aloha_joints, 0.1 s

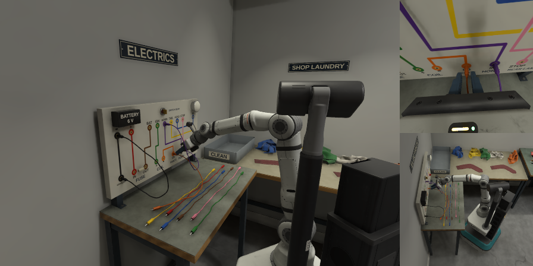R joints -25 6 101 27 24 -34, 599 299 139, 61 49 -62, 63 -78 1, 20. Torso joints 231. Base. Camera -420 597 492, 90 -37 -23, -38 -93 0
[-0.440, 0.109, 1.770, 0.469, 0.418, -0.589, 0.19, 0.231, 0.000, 0.000, 0.000]

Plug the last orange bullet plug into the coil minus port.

[-0.390, -0.015, 1.883, 0.614, 0.484, -0.787, 0.19, 0.231, 0.000, 0.000, 0.000]
